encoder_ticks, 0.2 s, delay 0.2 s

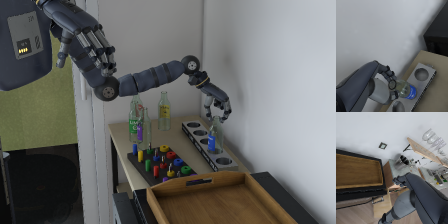R joints -7 133 23 126 101 -51 57, 456 -255 565, 0 0 -100, 100 0 0, 96, tips 15 -12 123, 21 106 124, 4 106 125, -13 107 122, -28 104 102. L joints 18 16 32 81 17 -71 -23, 538 509 171, 0 0 -100, -98 -22 0, 26, tips 15 -26 125, 24 -66 126, 6 -66 126, -10 -42 56, -22 -42 51. Torso joints 898. Base. Camera 939 -1048 819, -33 87 -36, 93 36 0
1971,3559,2311,3479,3197,1472,2692,96,15,-12,123,21,106,124,4,106,125,-13,107,122,-28,104,102,2252,2230,2416,2975,2244,1242,1791,26,15,-26,125,24,-66,126,6,-66,126,-10,-42,56,-22,-42,51,898,0,0,2048

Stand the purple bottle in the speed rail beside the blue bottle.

1973,3559,2311,3481,3198,1471,2693,96,15,-12,123,21,106,124,4,106,125,-13,107,122,-28,104,102,2212,2241,2438,3109,2267,1138,1806,43,15,-18,125,24,-75,126,6,-76,126,-10,-40,64,-21,-40,57,898,0,0,2048
